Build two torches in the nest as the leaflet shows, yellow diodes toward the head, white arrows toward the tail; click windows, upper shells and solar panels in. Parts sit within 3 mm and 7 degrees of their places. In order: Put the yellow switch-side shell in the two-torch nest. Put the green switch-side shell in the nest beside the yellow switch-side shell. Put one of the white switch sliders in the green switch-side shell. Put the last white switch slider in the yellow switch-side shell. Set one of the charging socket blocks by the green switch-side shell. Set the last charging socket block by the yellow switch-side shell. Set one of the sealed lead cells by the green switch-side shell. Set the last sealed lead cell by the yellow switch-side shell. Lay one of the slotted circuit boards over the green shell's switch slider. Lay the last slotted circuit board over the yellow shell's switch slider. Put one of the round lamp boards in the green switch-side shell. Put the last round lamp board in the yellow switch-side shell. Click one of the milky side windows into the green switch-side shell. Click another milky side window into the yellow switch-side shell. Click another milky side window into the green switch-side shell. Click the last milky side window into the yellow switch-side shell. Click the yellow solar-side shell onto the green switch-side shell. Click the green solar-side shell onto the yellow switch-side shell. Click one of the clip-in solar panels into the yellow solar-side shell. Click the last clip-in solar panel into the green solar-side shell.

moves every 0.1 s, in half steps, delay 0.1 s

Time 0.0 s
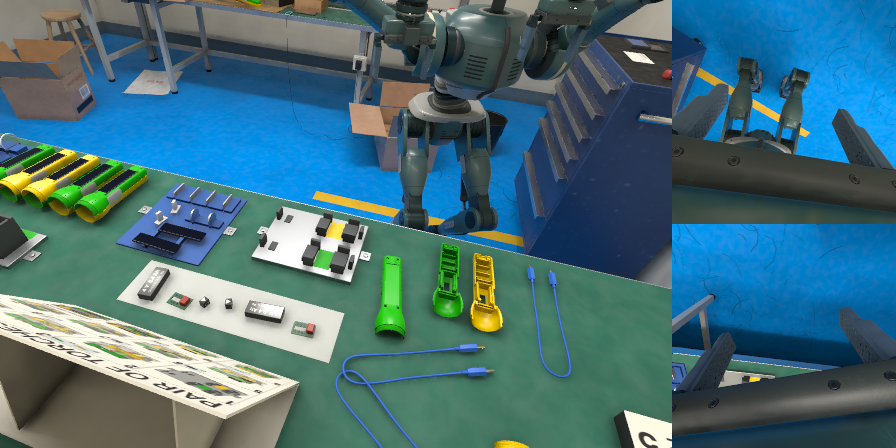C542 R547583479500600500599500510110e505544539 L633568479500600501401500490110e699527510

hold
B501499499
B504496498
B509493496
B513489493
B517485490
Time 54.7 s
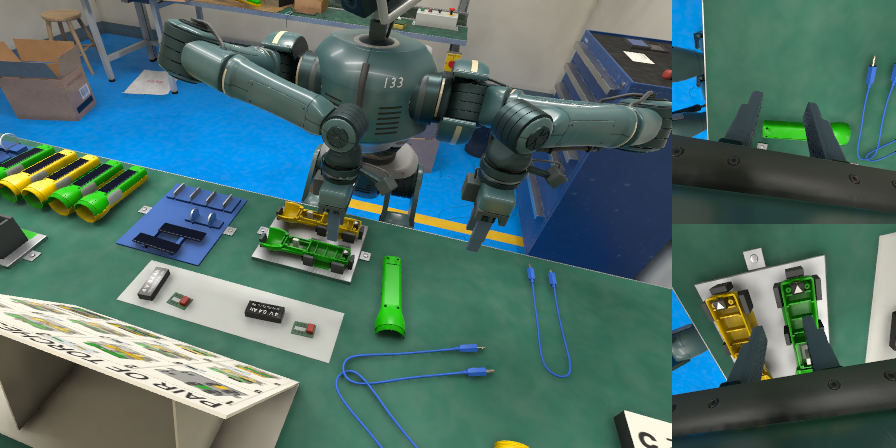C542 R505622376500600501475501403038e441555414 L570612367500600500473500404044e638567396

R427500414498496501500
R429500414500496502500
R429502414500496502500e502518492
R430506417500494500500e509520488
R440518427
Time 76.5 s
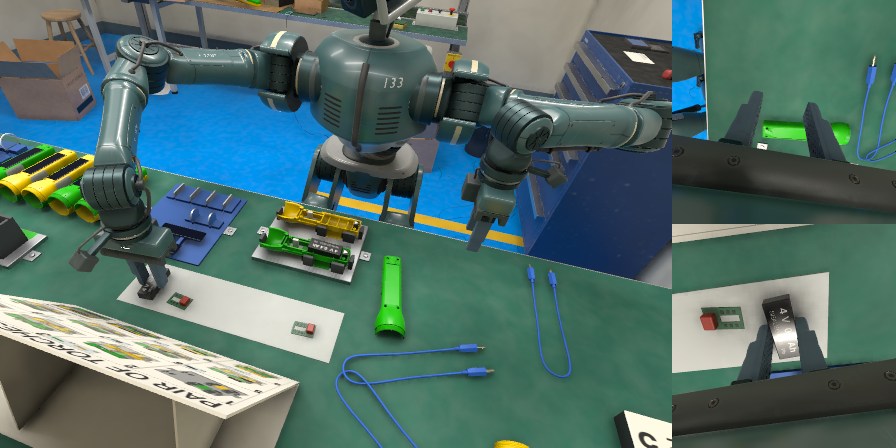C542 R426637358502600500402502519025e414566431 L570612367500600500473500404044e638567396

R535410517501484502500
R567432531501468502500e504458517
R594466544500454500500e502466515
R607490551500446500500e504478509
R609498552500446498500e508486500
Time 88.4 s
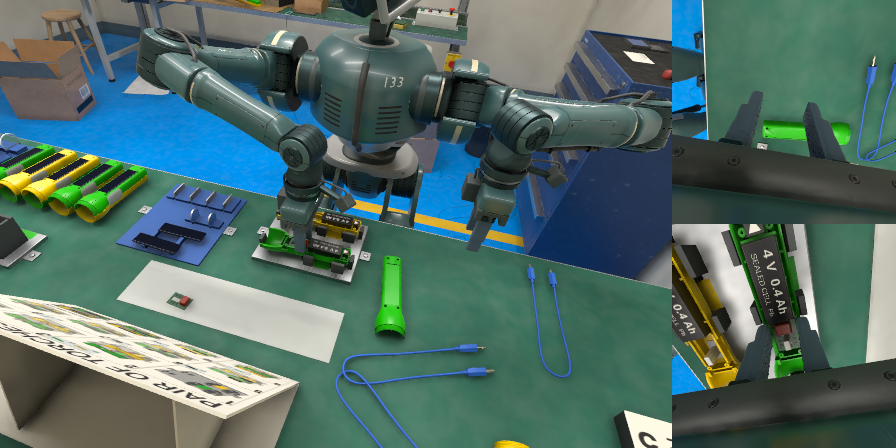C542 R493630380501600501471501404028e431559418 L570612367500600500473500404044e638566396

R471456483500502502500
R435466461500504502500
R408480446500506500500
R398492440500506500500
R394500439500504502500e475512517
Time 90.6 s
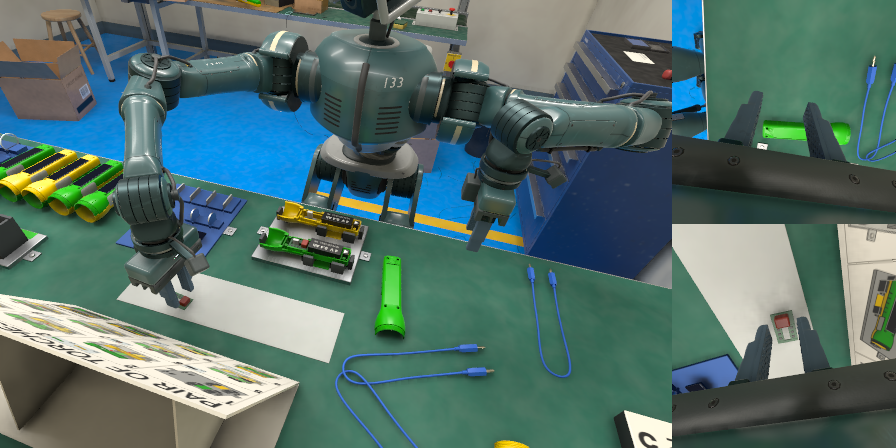C542 R442637349501600500462501408028e422572421 L570612367500600500473500404044e638567396

hold
R500504500
hold
hold
R500500500500500498483
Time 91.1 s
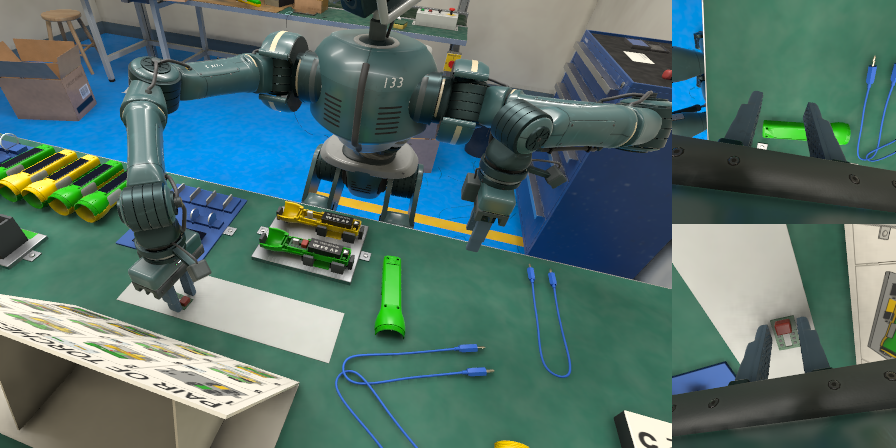C542 R442639349501600500461501408028e422573421 L570612367500600500473500404044e638567396

hold
hold
hold
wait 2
R500498498500500500495
R500498498500500500504
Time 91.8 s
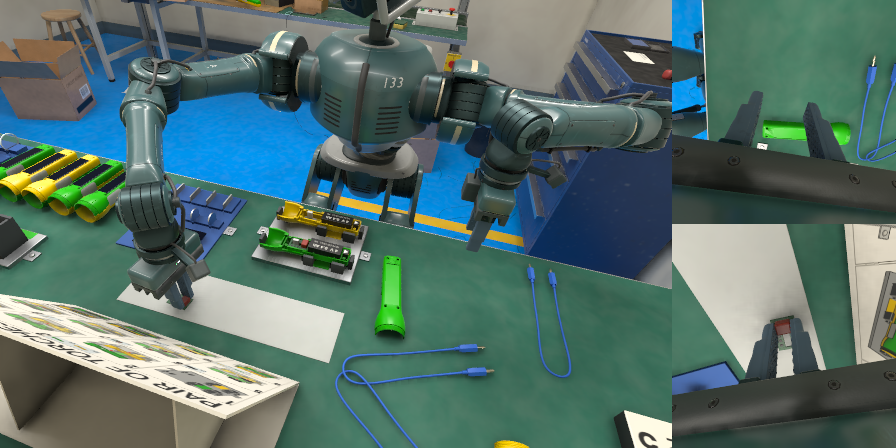C542 R442639349502600500461501408015e422573421 L570612367500600500473500404044e638567396

R500500500
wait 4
R500476500500500502500
R502448500
R509418506500500502500
R518404517
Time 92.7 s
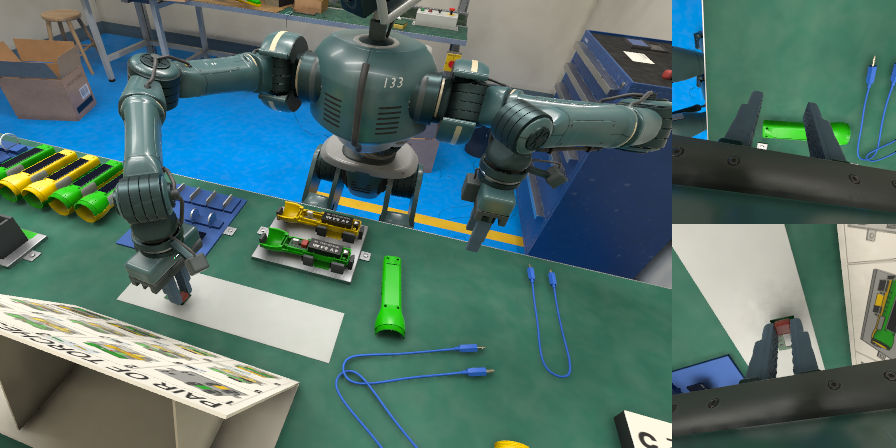C542 R442634349501600500461501408015e422570421 L570612367500600500473500404044e638567396

R546422540500498502500e494448523
R571454563500496502500
R584480576502496500500
R589494580502496499500
R591502580500494498500
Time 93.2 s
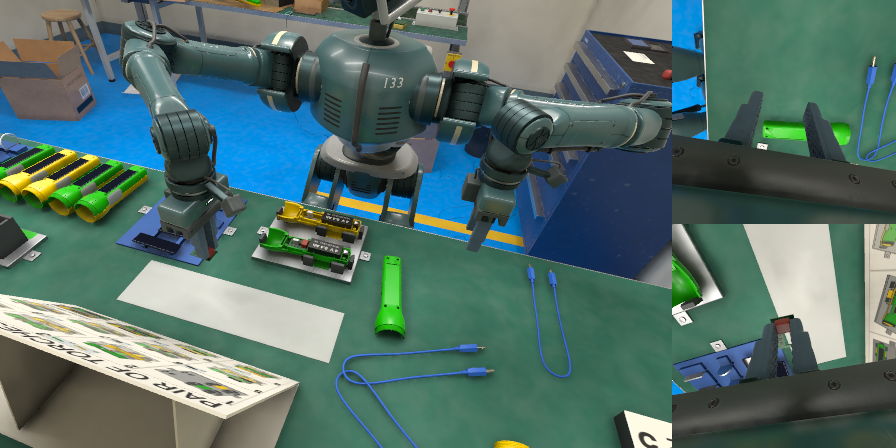C542 R456617362499600500464499407015e420559427 L570612367500600500473500404044e638567396

R591502580500494498500e504478507
R593500581500496498500
R593502581502496499500
R591502580502494499500
R591504580500494498500
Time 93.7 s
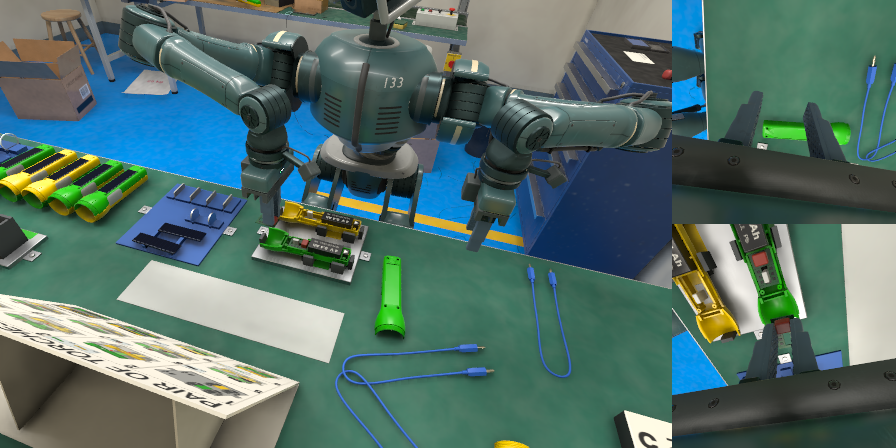C542 R483617386499600500469500405015e423552428 L570612367500600500473500404044e638567396

R581514572503496495500e534484480
R566528558506496491500
R539538534509498490500
R515540514509500490500
R503526503506500493500
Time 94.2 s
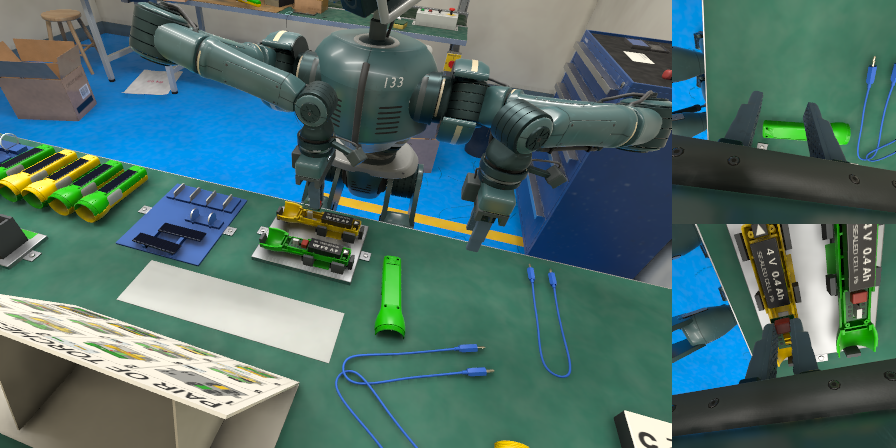C542 R500624401505600505472506404015e428553423 L570612367500600500473500404044e638567396

hold
hold
hold
hold
R498512500501500504500
R498522500502500509500
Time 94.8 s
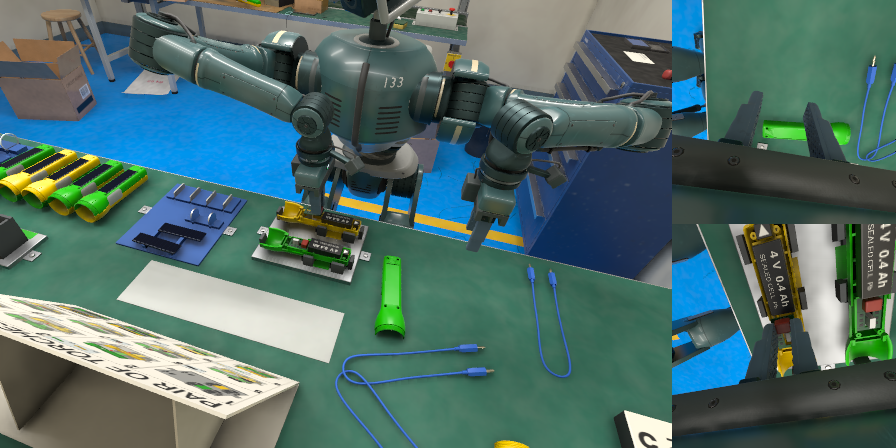C542 R500627401506600506472508404015e428555422 L570612367500600500473500404044e638567396

R498518500
R498508500
hold
R498502500
R498504500495500505500
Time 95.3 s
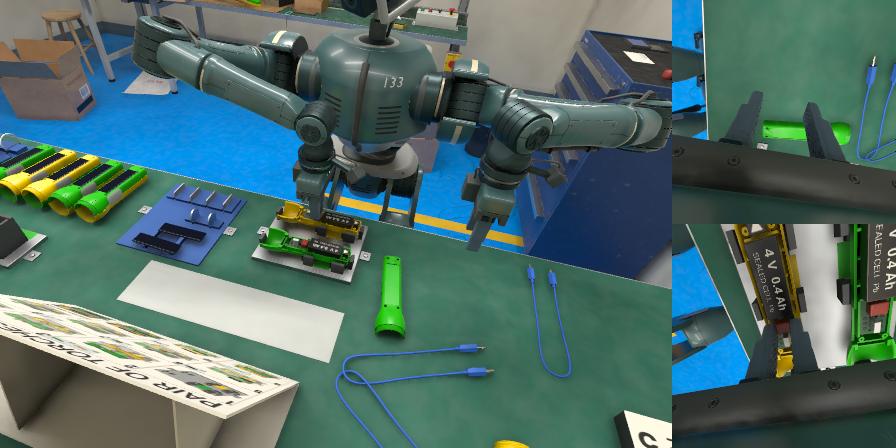C542 R499629401503600507472508404015e429555421 L570612367500600500473500404044e638567396

R500504500492500508500
R500504500494500509500
R500504500494500507500
hold
R500504500
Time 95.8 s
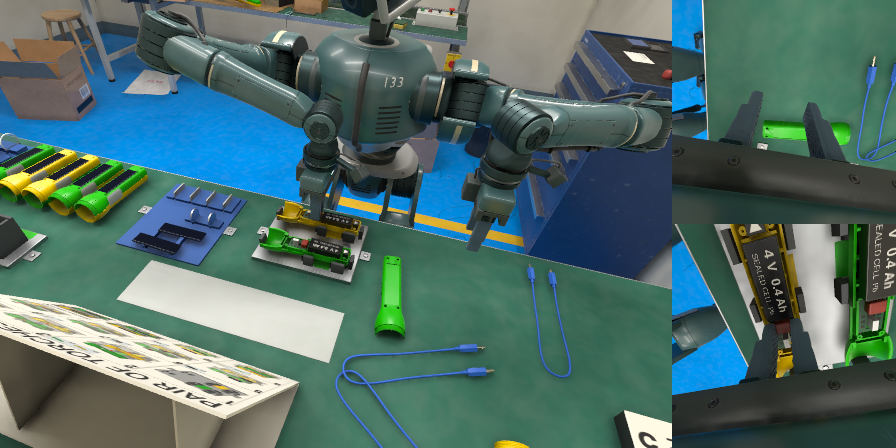C542 R499630401497600501471500404015e432553420 L570612367500600500473500404044e638567396

hold
hold
R500500500
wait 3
R500500500500500500510
R500500500500500500507
hold
hold
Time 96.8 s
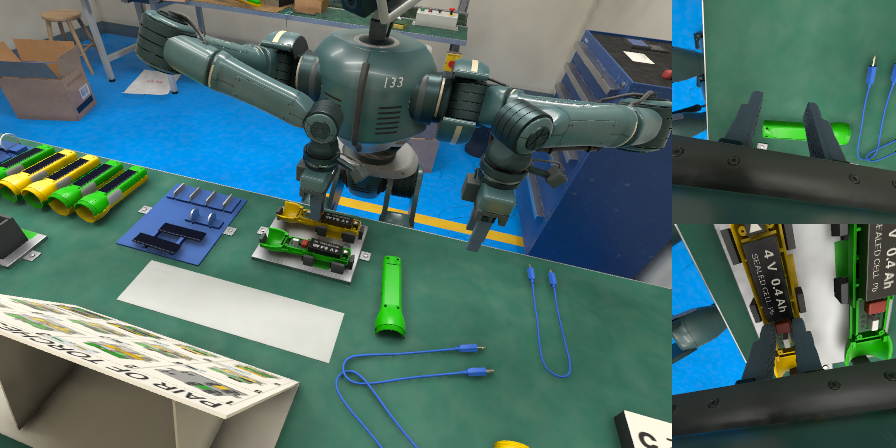C542 R499630401497600501471500404022e432553420 L570612367500600500473500404044e638567396

R500492500
R498474500499502498500
R485458501499512496500
R461456501499532496500
R438466499499548498500
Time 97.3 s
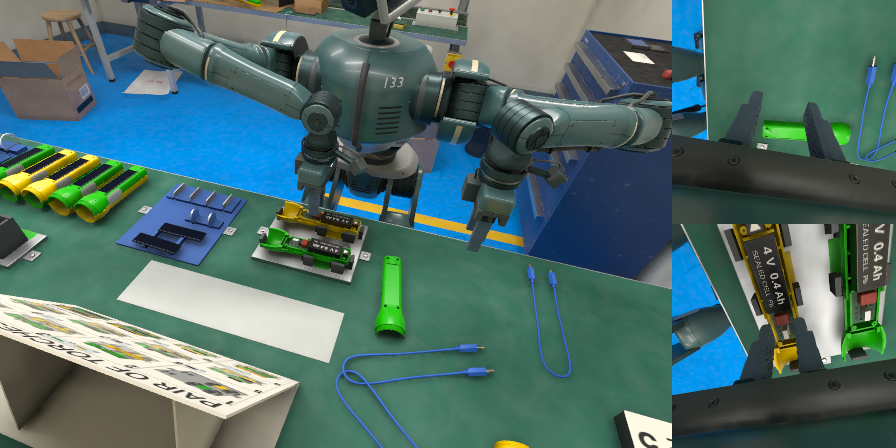C542 R497624401499600501465500406022e427550425 L570612367500600500473500404044e638567396

R426482498498556500500
R424496500500560500500
R424500500500560500500e453500556
R424500500500560500500e459500558
R424500500500560500500
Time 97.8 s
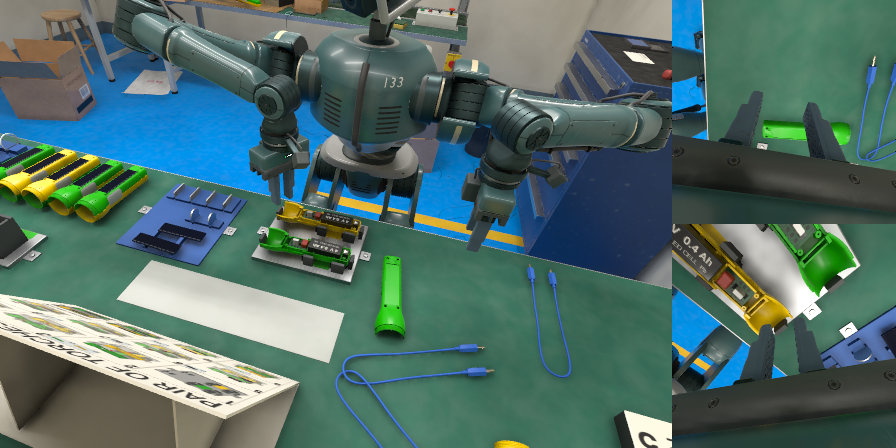C542 R479620401500600500425500434022e415550438 L570612367500600500473500404044e638566396

R424500500500560502500
R424500500500560502500
R424500500500560500500
R422500499500560500500
R424506500501558502500e476516546
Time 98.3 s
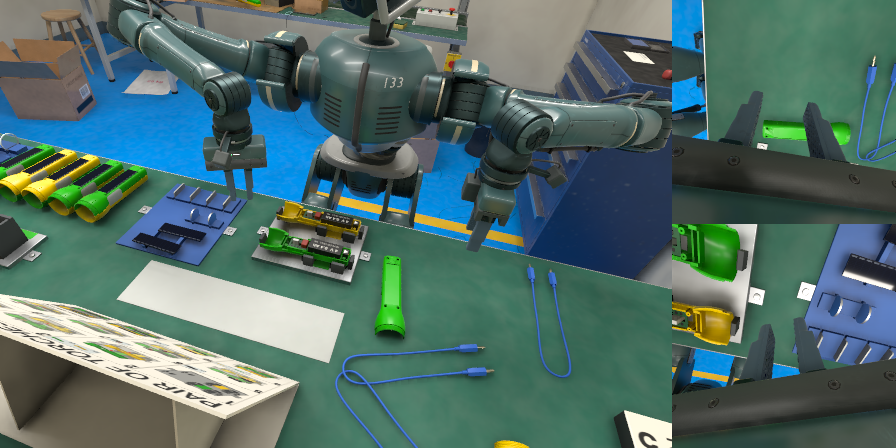C542 R456620401501600500400501491022e403555456 L570612367500600500473500404044e638567396

R432520500502554500500e483516537
R445532499500544500500
R469538501500522500500
R490534500500506500500
R500520500
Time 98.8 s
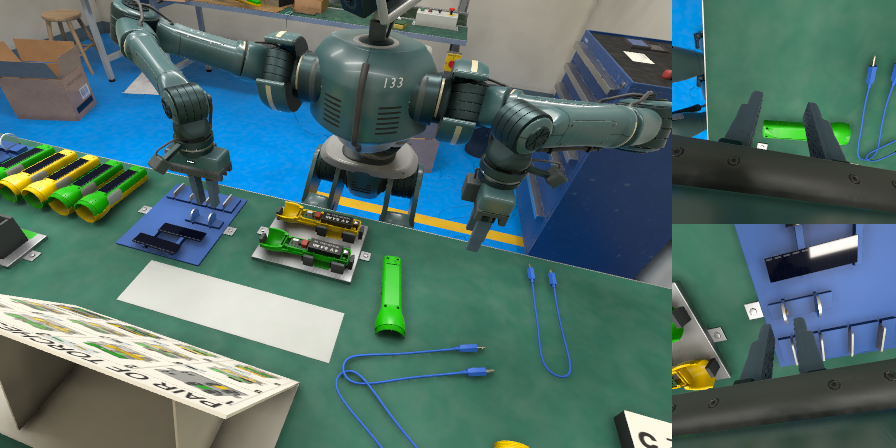C542 R442626401501600500404501528022e400559462 L570612367500600500473500404044e638567396

hold
hold
hold
hold
R502514500500500500494
R502526500
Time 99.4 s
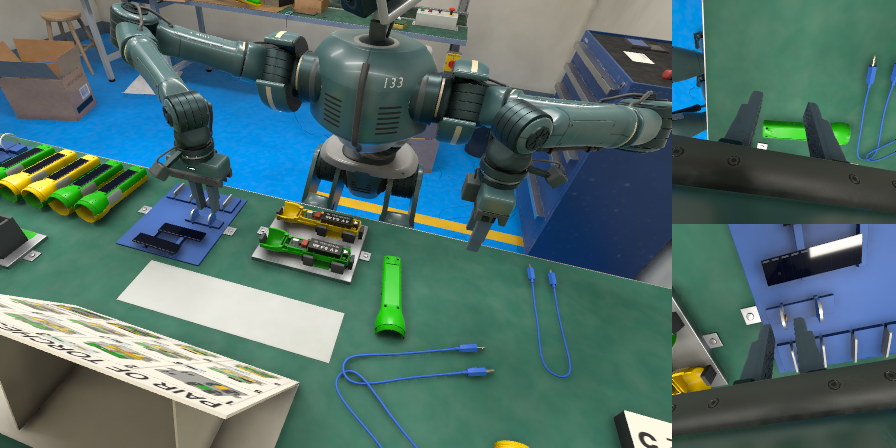C542 R442630401501600500404501529017e400561461 L570612367500600500473500404044e638567396

R500530500
R500524502
hold
R500504500
hold
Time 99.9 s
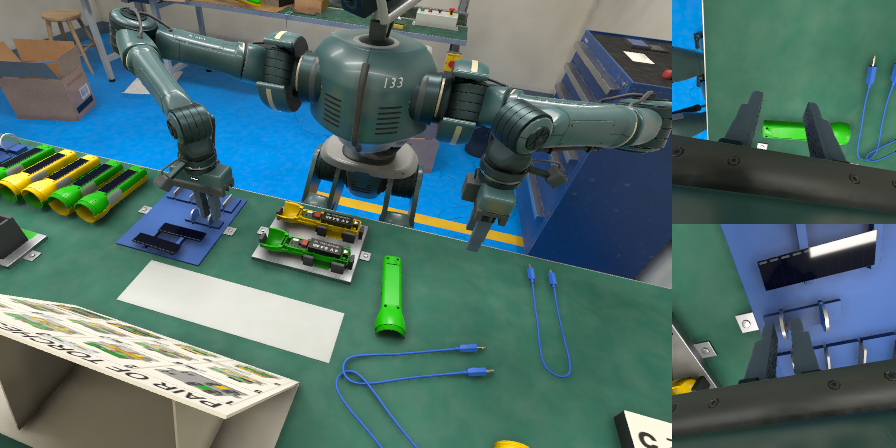C542 R443635401501600500404501529016e400562460 L570612367500600500473500404044e638567396

hold
R500498500500500500484
hold
R500500500
hold
hold
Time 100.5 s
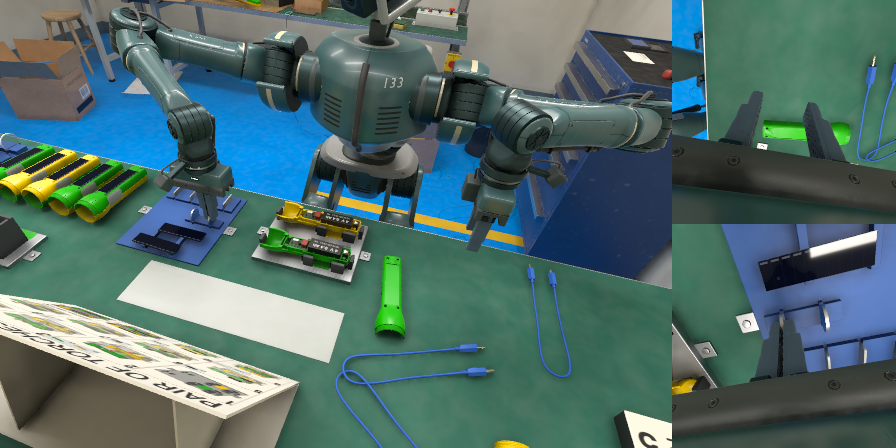C542 R443635401501600500404501529001e400562460 L570612367500600500473500404044e638567396

hold
R500476500
R503448497500500502500
R524424487
R551418478
R579442462
R600476453
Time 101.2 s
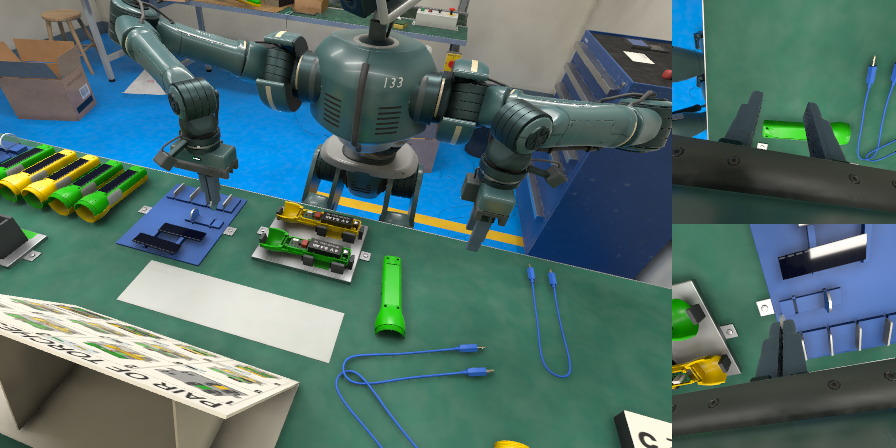C542 R450618398500600500404500529001e405554453 L570612367500600500473500404044e638567396

R612496447e567464403
R611504449499498498500e572472411
R598518454495498486500
R579532462492500473500
R547538479492500467500
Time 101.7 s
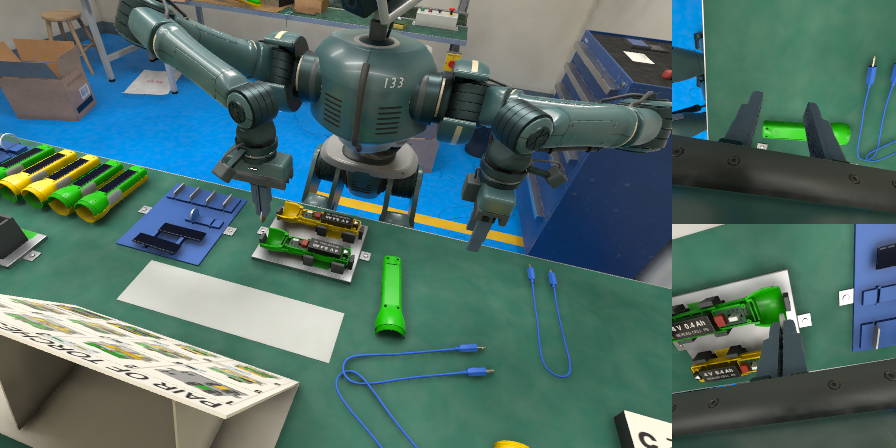C542 R478619385506600499404506528001e419551432 L571612367500600500473500404044e638567396

R516538492491500469500
R500524498493500480500
hold
hold
hold
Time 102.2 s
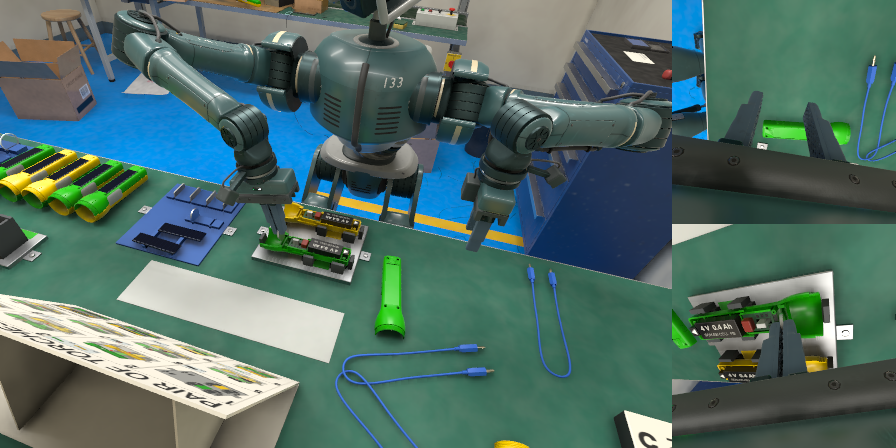C542 R482626383524597494407525527001e414557435 L570612367500600500473500404044e638567396

hold
R500506500500500498500
R500510500
R500510500
R500506500
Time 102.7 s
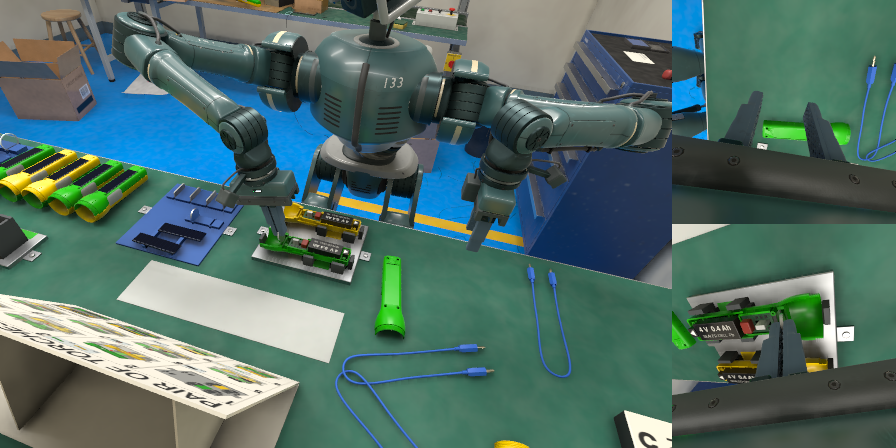C542 R482627383525597494407525527001e414558435 L570612367500600500473500404044e638567396

R498504501
R498504501501500502500
R502504500504500517500
R504504499509500531500
R505508497508498533500
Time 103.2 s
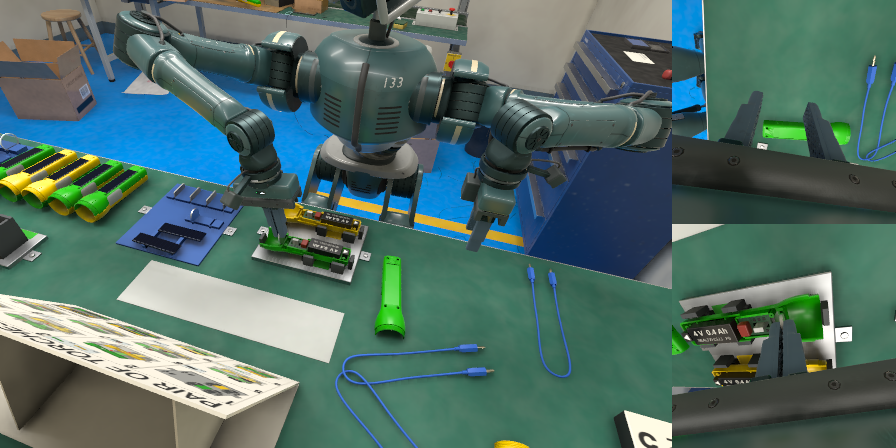C542 R482628383516599496405517527001e416557433 L570612367500600500473500404044e638567396

R502512499506500524500
R502510500503500513500
R500504500
hold
hold
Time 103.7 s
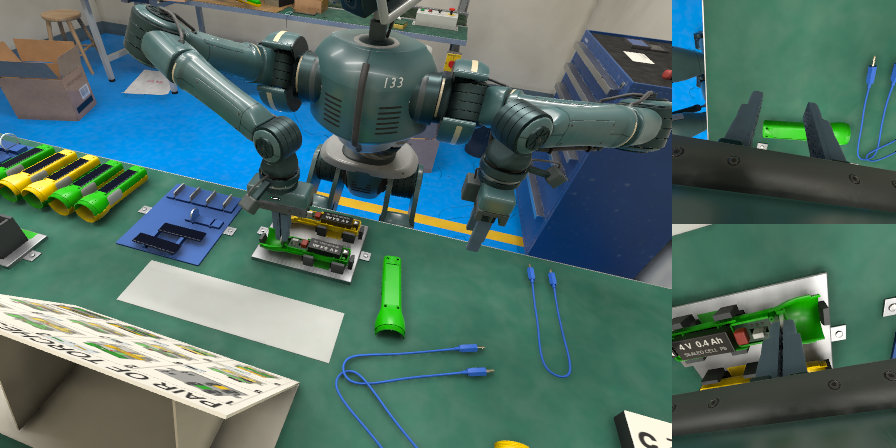C542 R483630383501600500404501527001e425553425 L570612367500600500473500404044e638567396

R500502500500500500512
hold
hold
hold
R500488500
